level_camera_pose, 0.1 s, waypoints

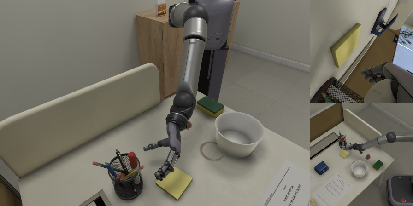R -28 444 307, -83 42 -37, 41 0 -91, 81, tips 13 -11 103, 18 89 104, 3 90 105, -11 90 102. Camera 1262, -3 61 79, 100 5 0
R493611327417542463541500409081t500500500i500500500m500500500r500500500

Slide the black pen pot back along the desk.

R493611327417542463542501409081t500500501i500499500
